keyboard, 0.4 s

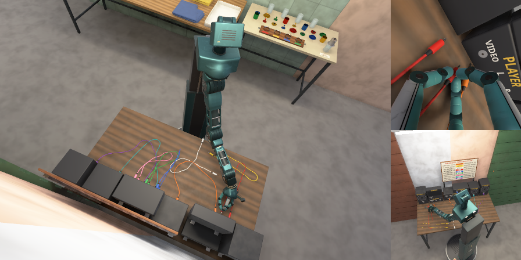R 325 1351 165, -33 56 -76, -91 -41 8, 8, tips 0 -14 152, 8 5 150, -11 6 152. Base. Camera 1374, 10 88 47, 99 -11 0

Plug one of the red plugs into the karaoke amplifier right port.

> d7 r16 w17 x8 middle -1 0 0
